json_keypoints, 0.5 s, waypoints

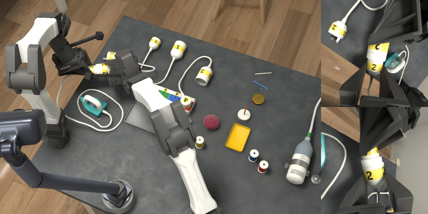R 343 286 89, 37 70 -61, 53 38 76, 45. L 308 326 96, 0 -34 -94, -75 -62 23, 36. Camera -251 -406 1346, 39 31 -87, 54 -84 -5
{"right": {"points": [298.4, 202.1, 162.8, 325.8, 273.7, 64.9, 360.0, 298.6, 114.1]}, "left": {"points": [308.1, 367.3, 208.3, 286.6, 308.5, 102.1, 328.8, 343.8, 89.1]}}

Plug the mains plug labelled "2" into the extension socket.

{"right": {"points": [297.5, 201.3, 163.6, 327.6, 274.7, 69.5, 356.5, 295.8, 111.2]}, "left": {"points": [313.5, 361.7, 209.1, 293.8, 306.3, 101.9, 328.6, 334.9, 90.8]}}
